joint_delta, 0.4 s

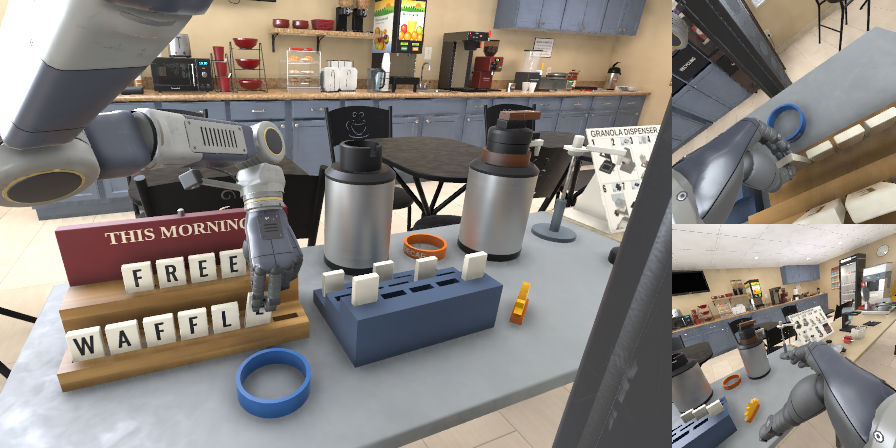R joints 29 -22 46 125 87 -87 -16, 298 -304 1049, 52 62 -58, 85 -45 28, 96, tips 15 -12 123, 21 106 124, 4 106 125, -13 107 122, -28 104 102. L joints 66 51 -96 79 74 -98 -126, 348 295 829, 8 12 -99, 83 55 13, 8, tips 16 -34 124, 24 -56 125, 6 -58 125, -10 -43 56, -22 -41 51. Torso joints 665. Base. Camera -141 107 1173, 91 14 -39, 16 -99 2

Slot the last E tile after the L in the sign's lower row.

R499501499500499501500500 L532489505473521511419492t502490497i498507497m499505497r500500500l500500500 B500500500
